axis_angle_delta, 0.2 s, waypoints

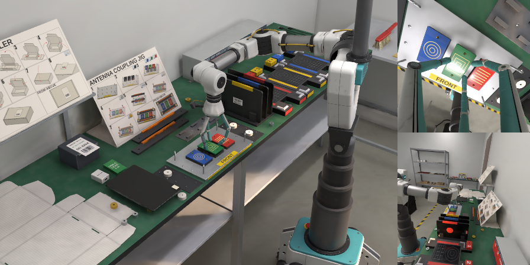R 501 103 33, 1 1 -100, -25 -97 -1, 53, tips 0 -43 199, 23 16 199, -23 15 199. Base. Camera -221 1916 1368, 33 -77 -55, -92 -39 0

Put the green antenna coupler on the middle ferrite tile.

position: -0.1 0.0 -0.8; rotation: 0.26 -0.96 0.07 0.6; gripper: 4.0; thumb: 0.0 0.4 -0.1; index: -0.2 -0.4 -0.1; middle: 0.2 -0.3 -0.1
base: 0.0 0.0 0.0
